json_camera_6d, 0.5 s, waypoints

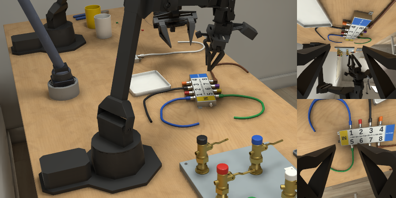R 184 -102 1479, -15 89 43, 1 -44 90, 44. L 107 -189 1656, 19 90 -40, 98 -14 14, 66. Camera 731, -5 -88 -46
{"right": {"position": [0.184, -0.102, 1.479], "rotation": [-0.989, -0.134, -0.059, 0.006, -0.437, 0.900], "gripper": 0.044}, "left": {"position": [0.107, -0.189, 1.656], "rotation": [-0.065, 0.421, 0.905, 0.980, -0.144, 0.137], "gripper": 0.066}}

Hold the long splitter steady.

{"done": true}
